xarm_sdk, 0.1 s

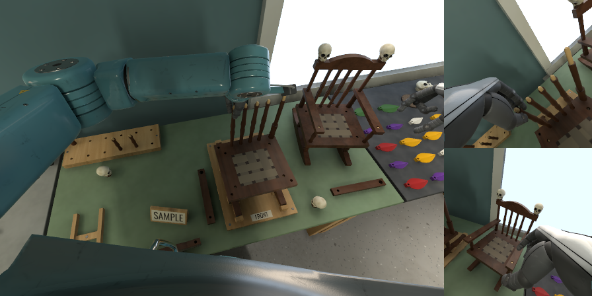R 525 -444 1048, -8 42 -90, 98 18 -1, 39, tips 15 9 124, 15 84 125, 6 44 75. L 493 21 1051, 0 0 -100, -93 -35 1, 6, tips 15 -35 124, 24 -55 125, 6 -56 126. Base. Camera 106 8 1459, 55 6 -84, 12 -99 0
right.set_servo_cartesian([524.9, -443.6, 1047.9, -179.5, -25.2, 100.3])
right.set_gripper_position(349)
right.move_thumb(15.1, 9.5, 124.3)
right.move_index(15.3, 83.9, 125.4)
right.move_middle(6.2, 43.7, 74.7)
left.set_servo_cartesian([493.1, 20.5, 1051.2, 179.7, 0.0, -69.2])
left.set_gripper_position(51)
left.move_thumb(14.8, -34.8, 124.3)
left.move_index(23.9, -55.4, 125.5)
left.move_middle(6.3, -55.7, 125.6)
base.move(0.0, 0.0, 0.0)

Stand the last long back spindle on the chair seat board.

right.set_gripper_position(350)
right.move_thumb(15.1, 9.3, 124.3)
right.move_index(15.2, 83.1, 125.5)
right.move_middle(6.2, 43.8, 74.8)
left.set_servo_cartesian([493.2, 20.5, 1049.4, 179.7, 0.0, -69.2])
left.set_gripper_position(48)
left.move_thumb(15.2, -34.3, 124.3)
left.move_middle(6.3, -56.1, 126.0)
base.move(-0.1, 0.2, 0.0)
